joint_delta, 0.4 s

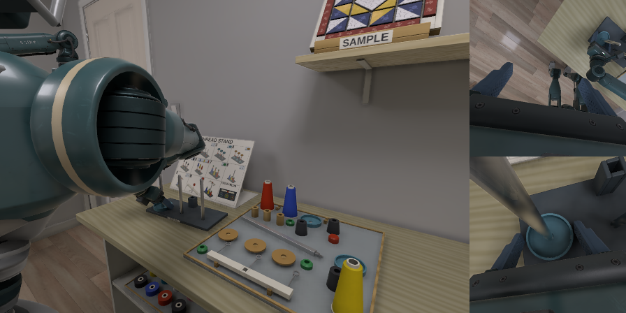R joints 80 -6 -117 69 -135 74 114, 558 32 830, 64 -21 -74, -32 -95 -1, 84. L joints 136 41 -118 72 -60 104 -154, 494 308 1231, 0 0 -100, 0 -100 0, 110. Torso joints 411. Base. Camera -224 -430 1217, 96 20 -22, 20 -98 -1

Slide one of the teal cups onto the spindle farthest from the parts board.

R511506513532513529516501 L501501500500500500500500 B500500500
